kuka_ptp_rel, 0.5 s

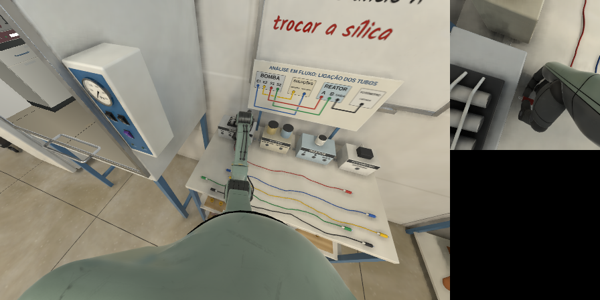R joints -12 34 79 2 -105 121, 723 173 34, 29 62 -73, -16 -72 -67, 0, tips 20 43 128, 26 68 131, 8 55 73, -13 53 66. Torso joints 583. Base. Camera 101 26 756, 58 21 -79, 34 -94 0

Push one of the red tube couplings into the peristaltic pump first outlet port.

PTP_REL {A1 -3.62, A2 0.38, A3 -0.27, A4 -9.98, A5 -1.76, A6 -2.32}
SET_thumb({thumb_x -0.8, thumb_y -0.7, thumb_z 0.2})
SET_index({index_x 0.0, index_y 0.8, index_z 0.8})
SET_middle({middle_x 0.0, middle_y -1.1, middle_z 1.5})
SET_ring({ring_x 0.0, ring_y -1.6, ring_z 2.5})
